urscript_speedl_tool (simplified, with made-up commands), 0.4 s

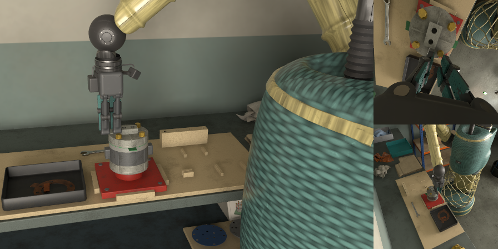R -180 448 1058, -1 100 0, 34 0 -94, 19. Base. Camera 642, 1 38 92, 100 -3 0

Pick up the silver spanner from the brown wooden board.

speedl(in_tool([0.016, -0.107, -0.022, -0.01, 0.00, -1.59]), a=5)
rq_move(205)
set_base([0.000, 0.000, 0.000])
